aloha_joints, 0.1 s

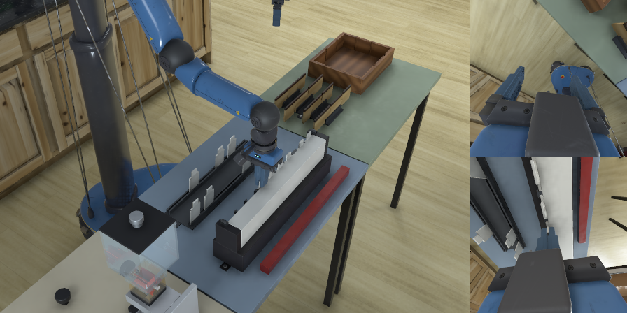R joints 35 29 59 0 -89 -96, 508 -519 160, 0 0 -100, 87 -49 0, 3. L joints 23 17 86 0 -103 -23, 501 395 202, 0 0 -100, 0 -100 0, 94. Torso joints 845. Base. Camera 552 -1627 1202, -8 75 -65, 99 11 0
[0.404, 0.291, 1.499, 0.000, -1.790, -0.404, 1.00, 0.616, 0.508, 1.035, -0.002, -1.546, -1.679, 0.03, 0.845, 0.000, 0.000, 0.000]

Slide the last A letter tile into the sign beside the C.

[0.404, 0.291, 1.499, 0.000, -1.790, -0.404, 1.00, 0.616, 0.509, 1.018, -0.002, -1.526, -1.678, 0.00, 0.845, 0.000, 0.000, 0.000]
